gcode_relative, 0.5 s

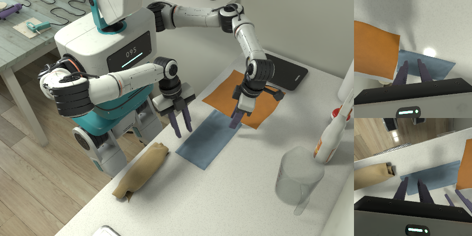R 402 -33 978, 24 3 -97, 35 93 11, 33. L 513 114 979, -22 -4 -97, 41 -91 -6, 33. Base. Camera 864 -595 1837, -44 51 -74, 77 64 -3

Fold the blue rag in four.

T1 G91 G1 X1.2 Y45.6 Z-13.9 A-4.5 B0.1 C13.3 S33.1
T2 G91 G1 X2.1 Y-40.2 Z-14.2 A-2.8 B2.0 C-14.1 S32.8
